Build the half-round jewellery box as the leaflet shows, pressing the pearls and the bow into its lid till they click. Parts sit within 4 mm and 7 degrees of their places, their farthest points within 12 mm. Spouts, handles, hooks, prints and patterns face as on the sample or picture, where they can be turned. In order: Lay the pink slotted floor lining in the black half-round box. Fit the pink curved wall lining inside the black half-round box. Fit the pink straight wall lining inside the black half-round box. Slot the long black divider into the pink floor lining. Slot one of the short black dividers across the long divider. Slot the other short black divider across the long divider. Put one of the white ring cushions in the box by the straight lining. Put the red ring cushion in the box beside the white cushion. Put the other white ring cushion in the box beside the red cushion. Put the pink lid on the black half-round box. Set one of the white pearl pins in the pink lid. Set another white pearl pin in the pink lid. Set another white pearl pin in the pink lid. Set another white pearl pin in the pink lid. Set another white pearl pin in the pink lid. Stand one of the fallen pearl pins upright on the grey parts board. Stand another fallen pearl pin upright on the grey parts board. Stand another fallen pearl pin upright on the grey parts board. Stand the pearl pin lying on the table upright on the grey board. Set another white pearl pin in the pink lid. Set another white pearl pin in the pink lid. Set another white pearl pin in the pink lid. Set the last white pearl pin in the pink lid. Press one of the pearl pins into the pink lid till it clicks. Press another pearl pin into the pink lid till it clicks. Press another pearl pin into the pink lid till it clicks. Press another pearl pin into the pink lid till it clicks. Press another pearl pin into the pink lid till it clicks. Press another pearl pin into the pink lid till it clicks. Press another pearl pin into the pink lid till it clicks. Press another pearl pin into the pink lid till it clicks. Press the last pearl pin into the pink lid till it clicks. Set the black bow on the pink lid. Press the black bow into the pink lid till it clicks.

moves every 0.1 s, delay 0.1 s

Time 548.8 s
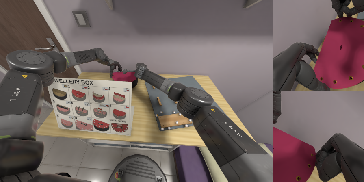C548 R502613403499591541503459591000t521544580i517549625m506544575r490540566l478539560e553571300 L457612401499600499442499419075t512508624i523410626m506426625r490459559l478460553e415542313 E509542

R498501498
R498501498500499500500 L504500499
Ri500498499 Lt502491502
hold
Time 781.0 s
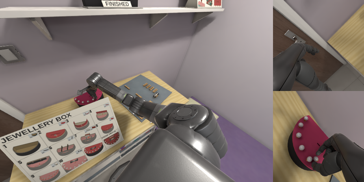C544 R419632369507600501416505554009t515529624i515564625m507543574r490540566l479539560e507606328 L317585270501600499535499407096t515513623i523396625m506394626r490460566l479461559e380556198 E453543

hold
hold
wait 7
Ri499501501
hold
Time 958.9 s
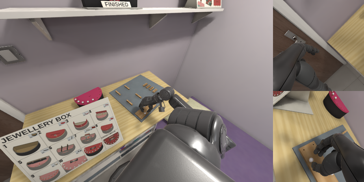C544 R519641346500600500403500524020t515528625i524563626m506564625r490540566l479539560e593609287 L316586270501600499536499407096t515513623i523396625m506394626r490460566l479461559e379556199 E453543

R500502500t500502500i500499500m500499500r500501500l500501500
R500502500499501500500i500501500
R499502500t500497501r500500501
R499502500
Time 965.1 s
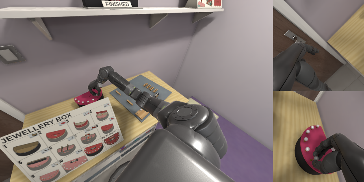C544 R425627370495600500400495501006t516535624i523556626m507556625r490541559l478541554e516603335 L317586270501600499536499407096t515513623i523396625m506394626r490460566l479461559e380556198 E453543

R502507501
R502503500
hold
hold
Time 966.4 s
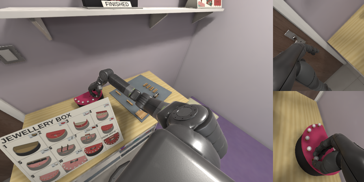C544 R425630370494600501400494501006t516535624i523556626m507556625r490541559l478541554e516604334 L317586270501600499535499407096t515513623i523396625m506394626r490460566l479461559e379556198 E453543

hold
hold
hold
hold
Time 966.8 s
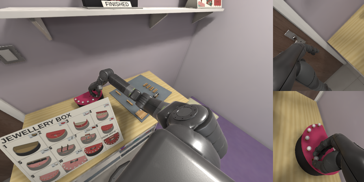C544 R425630370494600501400494501006t515535625i524556625m507556625r490541559l478541554e516604334 L317586270501600499535499407096t515513623i523396625m506394626r490460566l479461559e379556198 E453543

hold
hold
hold
hold
hold
R501499499
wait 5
R501501500500500497500t500508497m499496498
R501504499500500495500t500513495i499496498m499493497r500501499l501500499
R501505499500500496500t500516494i499494498m499492496r500501498l501500498
R501505499l500501498
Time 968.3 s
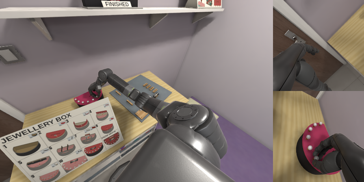C544 R425631370499600501400499501005t516536624i524556625m506556625r490542559l478541553e515603334 L316586270501600499536499407096t515513623i523396625m506394626r490460566l479461559e379556198 E453543

R502506499m499491496r500501498
R503508499l500501499
hold
hold
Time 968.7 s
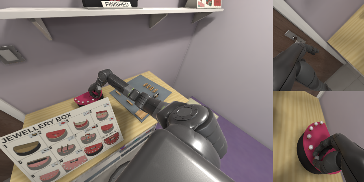C544 R425632370498600501400498501004t515537624i524556625m505556625r490543557l478542552e514603335 L316586270501600499535499407096t515513623i523396625m506394626r490460566l479461559e379556199 E453543

R502504499
R501502499
R501501500
R501500500
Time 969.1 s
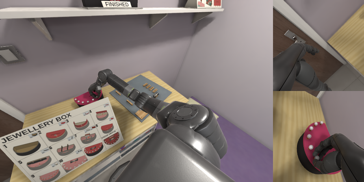C544 R425631370499600501400499501004t515537624i524556625m505556625r490543557l478542551e514603335 L316586270501600499535499407096t515513623i523396625m506394626r490460566l479461559e379556199 E453543

R501499500
hold
Rt500513496i498493498r500500499
hold
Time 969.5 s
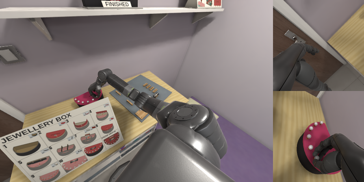C544 R425631370499600501400499501004t515537624i524556625m505556625r490543557l478542551e514603335 L316586270501600499535499407096t515513623i523396625m506394626r490460566l479461559e379556199 E453543

hold
hold
hold
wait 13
R502502500t501517494i498492496m500490495
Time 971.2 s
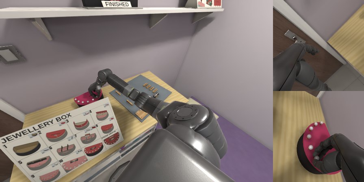C544 R425631370499600501400499501004t515537624i524555625m505556625r490543556l478542551e514603335 L316586270501600499535499407096t515513623i523396625m506394626r490460566l479461559e379556199 E453543

R502504499i498491496
R503506499
R503507499
R503508499t501517493
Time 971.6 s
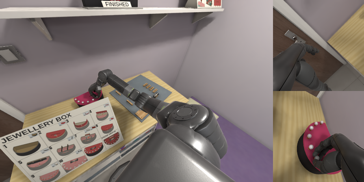C544 R425632370499600501400499501003t515537624i524555625m505555625r490543556l478542551e515604334 L316586270501600499535499407096t515513623i523396625m506394626r490460566l479461559e379556199 E453543

R504509498
R504509498
hold
R502504499
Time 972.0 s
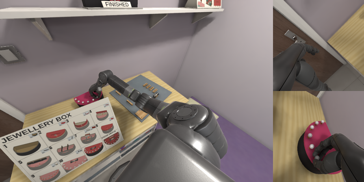C544 R425633370498600501400498501003t515537623i524555625m505555625r490543556l478542551e515604334 L316586270501600499535499407096t515513623i523396625m506394626r490460566l479461559e379556199 E453543

R501500500
R500497500
R500495500
R500495500
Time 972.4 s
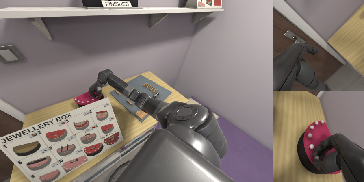C544 R425632370499600501400499501003t515537623i524555625m505555625r490543556l478542551e515603334 L317586270501600499535499407096t515513623i523396625m506394626r490460566l479461559e380556198 E453543

hold
R501497499
hold
hold
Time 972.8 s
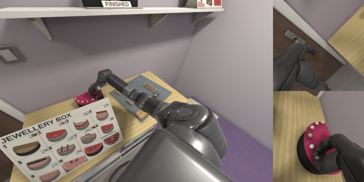C544 R425632369499600501400499501003t515537623i524555625m505555625r490543556l478542551e514603334 L317586270501600499536499407096t515513623i523396625m506394626r490460566l479461559e380556198 E453543

hold
hold
hold
hold
hold
Rt501516494i497490496m500490495
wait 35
Ri497489495m500489494
hold
hold
hold
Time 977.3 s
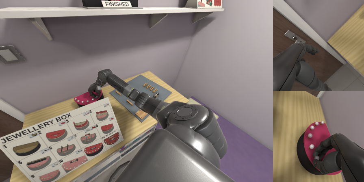C544 R425632370499600501400499501003t515537624i523555625m506555625r490543556l478542551e514603334 L317586270501600499535499407096t515513623i523396625m506394626r490460566l479461559e380556198 E453543

hold
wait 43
Rt501516495
hold
hold
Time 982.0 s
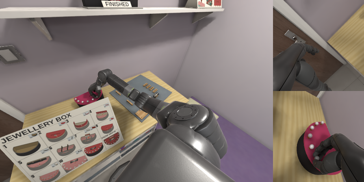C544 R425632369499600501400499501004t515536624i523555625m506555625r490543556l478542551e514603334 L317586270501600499535499407096t515513623i523396625m506394626r490460566l479461559e380556198 E453543

hold
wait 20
Ri498491496
R501499500t501508498i499496499m500495498
Rt500499500i500501500m500501500
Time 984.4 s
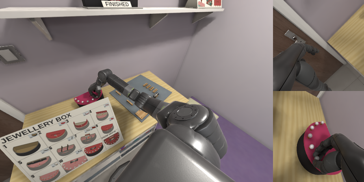C544 R425632370499600501400499501004t515536624i523555625m506555625r490543556l478542551e514603334 L317586270501600499535499407096t515513623i523396625m506394626r490460566l479461559e379556198 E453543

R501500500
Rt500498500i500501500m500501500
Rt500498500i500502500m500502500
Rt500498500i500503500m500503500
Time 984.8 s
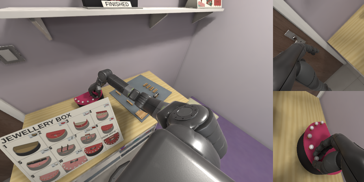C544 R425632370499600501400499501009t515533625i523557625m506557625r490543556l478542551e514603334 L317586270501600499536499407096t515513623i523396625m506394626r490460566l479461559e379556198 E453543

R501493500t500497499i500504499m500504499
R502487499i500502500m500502500
R509480498500501500500t500499500i500502500m500503500r500500503l501498502
R518478496500503500500i500502501r500499504l500499503
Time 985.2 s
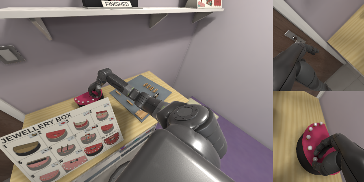C544 R425629369499600501400499501015t514530624i523560625m506561625r490543556l478542551e515602335 L317586270501600499535499407096t515513623i523396625m506394626r490460566l479461559e380556198 E453543

R534484494500505500500r500498507l500498505
R547492491500507500500r500499504
R554496489499509500500m501500500r499501503
R554497489499509500500r500500502l500500502
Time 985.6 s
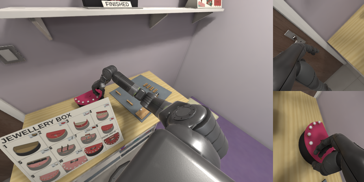C544 R437624367499600501400499508017t514531624i523562625m506563625r490541562l478540556e526605336 L317586270501600499535499407096t515513623i523396625m506394626r490460566l479461559e380556198 E453543

R554499489499509499500r500500502
R554501489499509499500l501500502e549507487
R553503489499509499500r500499501e550506483
R553506489500509500500r500499501e551504480
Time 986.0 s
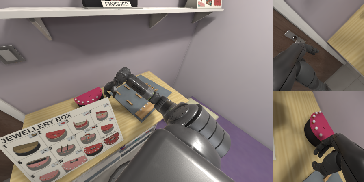C544 R458623363499600501402499521017t514531624i523562625m507562625r490541564l478540558e546609332 L316586270501600499535499407096t515513623i523396625m506394626r490460566l479461559e379556199 E453543

R553510489500508500500r500499501l500500501e552502477
R553513488499508499500e550500472
R551514489499508499500r500500501e546499468
R551516490500508499500e543500463
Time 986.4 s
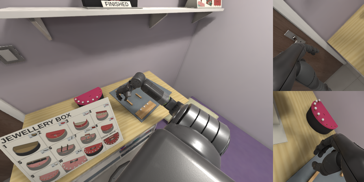C544 R480627359499600500405499532017t514531624i523562625m507562625r490540566l479539559e567610322 L316586270501600499535499407096t515513623i523396625m506394626r490460566l479461559e379556199 E453543

R551518490500508499500
R549519489500508499500
R546521490499508500500
R539523491499507500500
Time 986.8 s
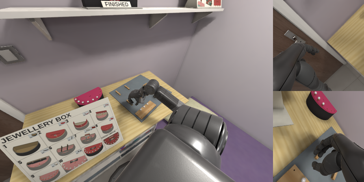C544 R500634355500600500410500543017t514531624i523562625m507562625r490540566l478540559e584610306 L316586270501600499535499407096t515513623i523396625m506394626r490460566l479461559e379556199 E453543

R525524494500504499500
R510523497
R502519500
R500514501
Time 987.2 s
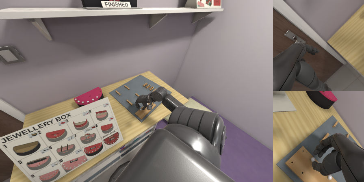C544 R511644353500600500413500549017t514531624i523562625m507562625r490540566l478540559e589611293 L316585270501600499535499407096t515513623i523396625m506394626r490460566l479461559e379556199 E453543

R500507500
hold
hold
Rt501500500
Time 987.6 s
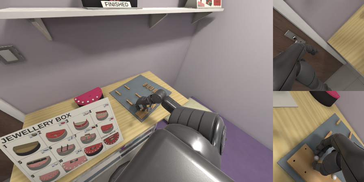C544 R511648353500600500413500549017t515531624i523562625m507562625r490540566l478540559e589612292 L316586270501600499536499407096t515513623i523396625m506394626r490460566l479461559e379556199 E453543

hold
R499499500
hold
R499499501
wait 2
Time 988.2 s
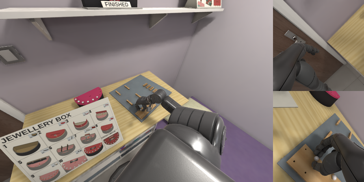C544 R511648353500600500413500549017t515531624i523562625m507562625r490540566l478540559e589612292 L316586270501600499536499407096t515513623i523396625m506394626r490460566l479461559e379556199 E453543

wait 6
Rt500505500i500495500m500496500
R501500499
Rt500505500i500495500m500495500
Rt500505500i500495500m500495500
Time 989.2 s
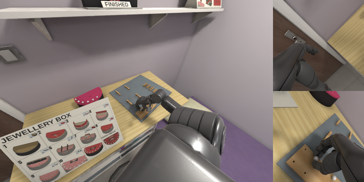C544 R511648353500600500413500549010t515534624i523559626m507560625r490540566l478540559e589612292 L316586270501600499535499407096t515513623i523396625m506394626r490460566l479461559e379556199 E453543

Rt500500499i500499500m500495500
Rt500504498i500498499m499499499r500500499
Rt501507497i499498498m499499498r500500497l501500498
Rt500506499i500498499m500500499
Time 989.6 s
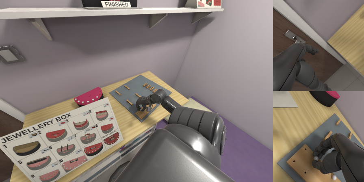C544 R511648353500600500413500549008t515534624i524557626m507557626r490540566l478540559e589612292 L316586270501600499535499407096t515513623i523396625m506394626r490460566l479461559e379556199 E453543

Rr500500497l500500497
Rr500500497
Rm500498499r500501498l500500498
hold
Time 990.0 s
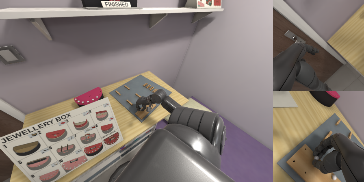C544 R511648353500600500413500549007t515536624i524557625m507558625r490540562l479540556e589612292 L316586270501600499535499407096t515513623i523396625m506394626r490460566l479461559e379556199 E453543

hold
hold
hold
hold
hold
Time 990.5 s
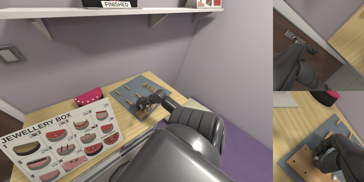C544 R511648353500600500413500549007t515536624i524557625m507558625r490541561l479540555e589612292 L316586270501600499535499407096t515513623i523396625m506394626r490460566l479461559e379556199 E453543

Rt501504499i499497499r500500499l500501499
Rm499497499
hold
Rt501505499
hold
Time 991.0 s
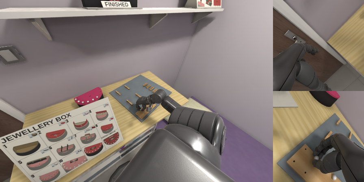C544 R511648353500600500413500549007t515536624i524557625m506558625r490541560l478541555e589612292 L316586270501600499535499407096t515513623i523396625m506394626r490460566l479461559e379556199 E453543

hold
hold
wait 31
Rt500505498i499496499r499501499
hold
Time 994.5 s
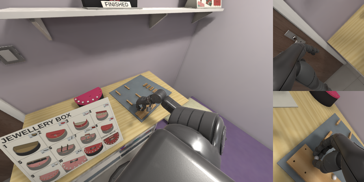C544 R511648353500600500413500549006t515536625i524557625m506557625r490541560l478541555e589612292 L316586270501600499535499407096t515513623i523396625m506394626r490460566l479461559e379556199 E453543

hold
hold
Rt500504499i499497499m501499499
hold
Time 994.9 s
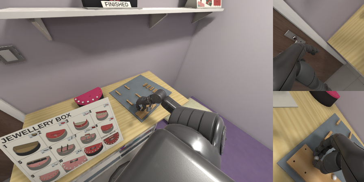C544 R511648353500600500413500549006t515536624i524557625m506557625r490542560l478541554e589612292 L316586270501600499535499407096t515513623i523396625m506394626r490460566l479461559e379556199 E453543

hold
hold
Rr500500501
hold
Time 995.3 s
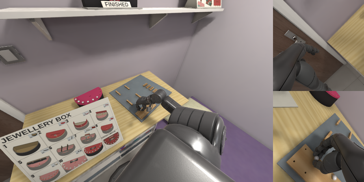C544 R511648353500600500413500549007t514535624i523557625m507558625r490542560l478541554e589612292 L316586270501600499535499407096t515513623i523396625m506394626r490460566l479461559e379556199 E453543

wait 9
Rt502504499
hold
hold
hold
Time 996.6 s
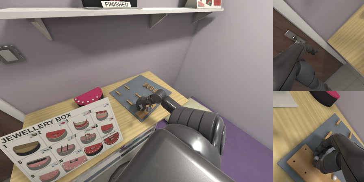C544 R511648353500600500413500549007t515535624i523557625m507558625r490542560l478541555e589612292 L316586270501600499535499407096t515513623i523396625m506394626r490460566l479461559e379556199 E453543

hold
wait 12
R500495500
R499489500
R494481502
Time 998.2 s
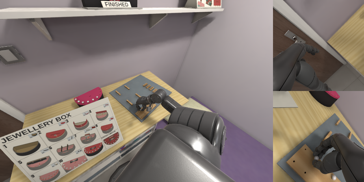C544 R511647353500600500413500549007t515535624i523557625m507558625r490542560l478541555e589612292 L316586270501600499535499407096t515513623i523396625m506394626r490460566l479461559e379556199 E453543

R486477504
R472475509e481504532
R459475513500501500500
R451474516
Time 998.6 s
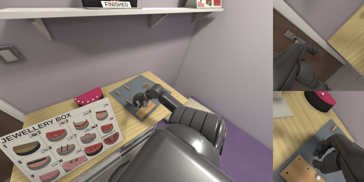C544 R500636356500600500413500549007t515535624i523557625m507558625r490542560l478541555e582612304 L316585270501600499536499407096t515513623i523396625m506394626r490460566l479461559e379556199 E453543

R450474516
R450476515
R449478515500501501500
R448481516t501506498r500500499e446501530
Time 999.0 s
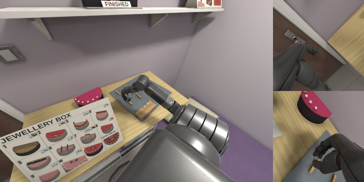C544 R482628362501600500413501549007t515535624i523557625m507558625r490542560l478541555e570612319 L316586270501600499536499407096t515513623i523396625m506394626r490460566l479461559e379556199 E453543

R446483516e443500525
R446487516l501500499e443497520
R446491516501501501500i500496499r500500499
R446495516
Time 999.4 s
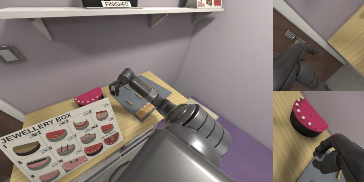C544 R460623368501600499414501550007t515536624i523557626m507558625r490542560l479541554e547611330 L316586270501600499535499407096t515513623i523396625m506394626r490460566l479461559e379556199 E453543

R445499517
R446501517
R448503516
R458508513501501501500
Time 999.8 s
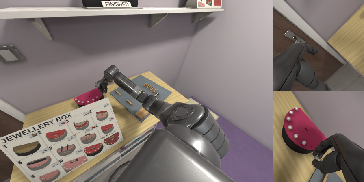C544 R438623375501600500414501551006t515536624i524557626m507558625r490541559l479541554e525607334 L316586270501600499536499407096t515513623i523396625m506394626r490460566l479461559e379556199 E453543

R471514509
R486516504
R497513501
R502508500t501504499m499498500
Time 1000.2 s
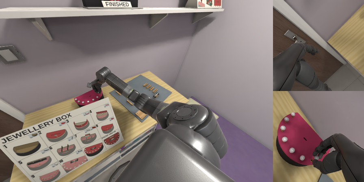C544 R427628378500600500414500552006t515536624i524557626m507558625r490541559l479541554e514604333 L317586270501600499536499407096t515513623i523396625m506394626r490460566l479461559e380556198 E453543

R502504500
Ri499497499r500500501l500500501
Rm500499500
hold
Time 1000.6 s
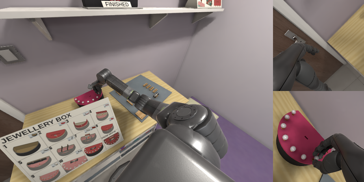C544 R427630378500600501414500552007t515536624i524557626m506558625r490541560l479541554e514605332 L316586270501600499536499407096t515513623i523396625m506394626r490460566l479461559e379556198 E453543

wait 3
R502499500
hold
R502498500
hold
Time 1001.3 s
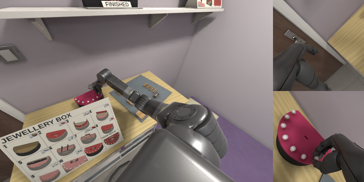C544 R427630378500600501414500552007t515536624i524557626m506558626r490541560l478541554e514605332 L316586270501600499535499407096t515513623i523396625m506394626r490460566l479461559e379556198 E453543

hold
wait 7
Rt500503500m500498499
hold
hold
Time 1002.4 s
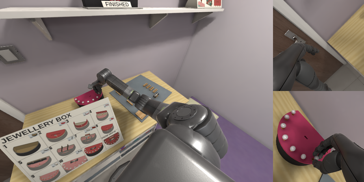C544 R427630378500600501414500552007t515535624i524557626m506558625r490541560l478541554e515605332 L316586270501600499535499407096t515513623i523396625m506394626r490460566l479461559e379556198 E453543

hold
hold
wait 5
R501502499t501506498m500498499
R501505499t502511496i499495498m500496498r500500499l500500499
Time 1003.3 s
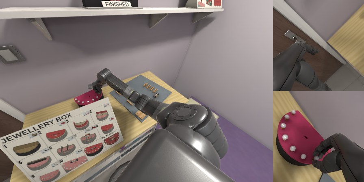C544 R427630378500600501414500552007t515535625i524556626m506558625r490541560l478541554e515605332 L316586270501600499535499407096t515513623i523396625m506394626r490460566l479461559e379556198 E453543

R501507499r500501498l500501498
R502506499t502511497i498493498m500495498r500501497
R503507498m500494498l500501498
R503508498t502512496i498492497r500501498
